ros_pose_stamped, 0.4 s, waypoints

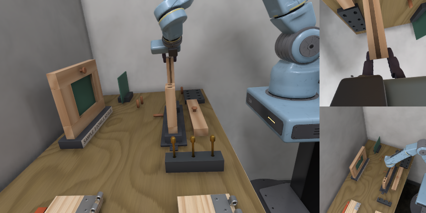R 493 -49 225, 0 -66 -75, 100 1 -1, 27. Base. Camera 487 703 328, 10 -92 -37, -99 -7 -9
pose: {position: {x: 0.4926, y: -0.0493, z: 0.2250}, orientation: {x: 0.656, y: 0.666, z: -0.251, w: 0.249}}
gripper: {position: 0.0273}
base: {forward: 0.0000, left: 0.0000, turn_left: 0.000}

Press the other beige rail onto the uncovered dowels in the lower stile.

pose: {position: {x: 0.4906, y: -0.0478, z: 0.2020}, orientation: {x: 0.658, y: 0.664, z: -0.252, w: 0.248}}
gripper: {position: 0.0002}
base: {forward: 0.0000, left: -0.0001, turn_left: 0.000}
